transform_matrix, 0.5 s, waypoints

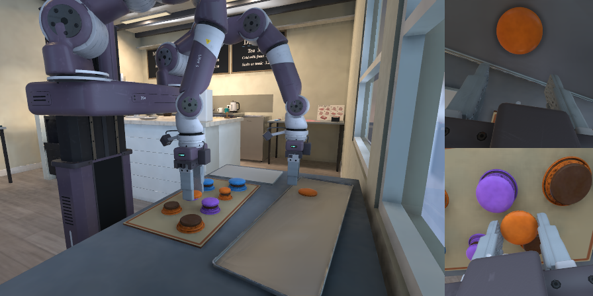R 269 -67 61, 2 0 -100, 1 -100 0, 44. L 500 169 56, -1 0 -100, 0 -100 0, 71. Base. Camera 554 -580 285, -36 91 -18, 93 37 0
right matrix: 1.000 0.005 0.015 0.269 0.005 -1.000 0.004 -0.067 0.015 -0.004 -1.000 0.061; gripper: 0.044
left matrix: 1.000 0.001 -0.008 0.500 0.001 -1.000 -0.001 0.169 -0.008 0.001 -1.000 0.056; gripper: 0.071
base: 0.000 0.000 0.000

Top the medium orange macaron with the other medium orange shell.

right matrix: 1.000 0.010 0.013 0.212 0.010 -1.000 -0.001 -0.084 0.013 0.001 -1.000 0.061; gripper: 0.043
left matrix: 1.000 0.000 -0.001 0.545 0.000 -1.000 -0.001 0.175 -0.001 0.001 -1.000 0.044
base: 0.001 0.000 0.000
